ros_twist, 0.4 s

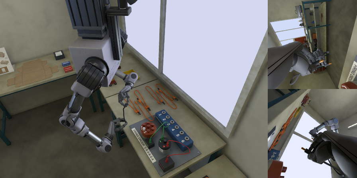R 103 -31 964, 84 53 13, -54 79 30, 8, tips 15 35 125, 22 59 126, 5 56 126, -12 42 56, -28 40 51. L 87 82 1036, 41 -78 -48, 87 49 -4, 8, tips 13 -35 124, 21 -58 126, 5 -58 124, -12 -43 56, -28 -41 51. Base. Camera 416 -835 1983, -21 74 -64, 97 22 -6

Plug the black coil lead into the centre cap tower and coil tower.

right_twist: {linear: {x: -0.009, y: -0.100, z: 0.160}, angular: {x: -0.18, y: -0.01, z: 0.01}}
right_gripper: {position: 0.000}
right_thumb: {thumb_x: 0.002, thumb_y: 0.018, thumb_z: -0.009}
right_index: {index_x: 0.000, index_y: -0.008, index_z: -0.003}
right_middle: {middle_x: 0.000, middle_y: -0.008, middle_z: -0.004}
right_ring: {ring_x: 0.000, ring_y: 0.000, ring_z: 0.000}
right_little: {little_x: 0.000, little_y: 0.000, little_z: 0.000}
left_twist: {linear: {x: -0.097, y: 0.026, z: -0.094}, angular: {x: -0.30, y: 0.04, z: -0.04}}
left_gripper: {position: 0.000}
left_thumb: {thumb_x: 0.003, thumb_y: -0.006, thumb_z: -0.002}
left_index: {index_x: 0.000, index_y: 0.003, index_z: 0.000}
left_middle: {middle_x: 0.000, middle_y: 0.000, middle_z: 0.000}
left_ring: {ring_x: 0.000, ring_y: 0.000, ring_z: 0.000}
left_little: {little_x: 0.000, little_y: 0.000, little_z: 0.000}
cmd_vel: {linear: {x: 0.000, y: 0.000}, angular: {z: 0.000}}
